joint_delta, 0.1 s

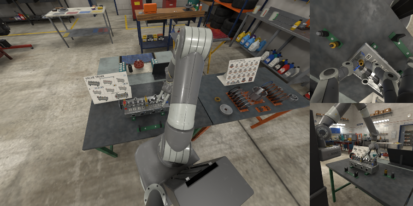R joints 35 34 7 112 -17 40 -150, 494 -247 208, 0 0 -100, -43 90 0, 20, tips 0 -23 176, 30 125 157, 0 20 179, -30 123 158. Torso joints 901. Base. Head -26 55. Camera 5 124 959, 52 -25 -82, -44 -90 0

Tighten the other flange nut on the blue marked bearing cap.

R502501502503500492497490t500504500i500500500m500495499r500501498 B500500500 E501500
